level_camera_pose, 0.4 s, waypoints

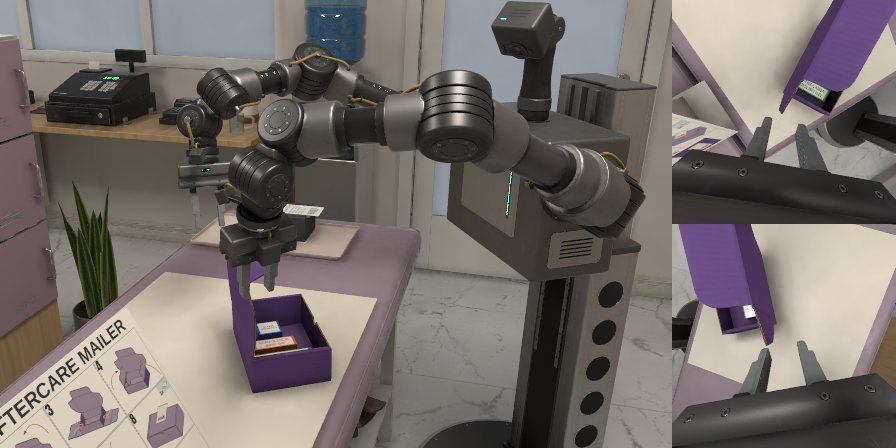R -258 498 1312, 10 94 -31, -96 1 -29, 37. L -124 485 983, -9 97 25, 85 -6 53, 34. Base. Camera 736, 0 36 93, 100 -1 0
R435624578510594469404501471037 L469621496491597525585494553034 B500500500

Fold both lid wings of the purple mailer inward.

R435625577509595469404500471037 L465623494490595528591497541034
